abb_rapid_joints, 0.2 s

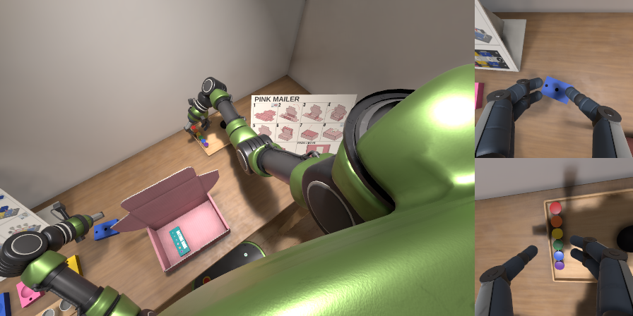R joints 6 35 56 48 -93 79, 692 -183 76, 12 13 -98, 8 -99 -12, 50, tips 0 -34 145, 12 33 146, -12 33 146. L joints 25 -6 123 41 -102 72, 482 321 137, 45 15 -88, 8 -99 -12, 35, tips 0 27 146, 12 -25 147, -12 -25 147. Torso joints 658. Base. Camera 92 -34 846, 42 -26 -87, -52 -85 0
T_ROB_R: MoveAbsJ [6.0,35.3,56.5,47.6,-93.1,79.2], vmax, fine, tool0;
T_ROB_R: g_MoveTo 49.9;
T_ROB_R: Set_thumb [0.0,-34.1,145.1];
T_ROB_R: Set_index [11.5,32.6,146.4];
T_ROB_R: Set_middle [-11.5,33.3,146.5];
T_ROB_L: MoveAbsJ [25.0,-5.8,122.5,41.1,-102.2,72.5], vmax, fine, tool0;
T_ROB_L: g_MoveTo 34.9;
T_ROB_L: Set_thumb [0.0,26.8,145.8];
T_ROB_L: Set_index [11.5,-25.3,146.5];
T_ROB_L: Set_middle [-11.5,-25.2,146.6];
Set_torso [657.7];
Set_base [0.0,0.0,0.0];

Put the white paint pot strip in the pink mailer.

T_ROB_R: MoveAbsJ [6.0,35.2,56.7,47.5,-93.0,79.0], vmax, fine, tool0;
T_ROB_R: g_MoveTo 50.1;
T_ROB_R: Set_thumb [0.0,-34.0,145.0];
T_ROB_R: Set_index [11.5,32.9,146.4];
T_ROB_R: Set_middle [-11.5,33.1,147.3];
T_ROB_L: MoveAbsJ [25.0,-5.7,122.4,41.1,-102.2,72.5], vmax, fine, tool0;
T_ROB_L: g_MoveTo 35.3;
T_ROB_L: Set_thumb [0.0,27.5,145.3];
T_ROB_L: Set_index [11.5,-25.2,146.6];
T_ROB_L: Set_middle [-11.5,-25.5,146.7];
Set_base [-0.2,0.0,0.0];
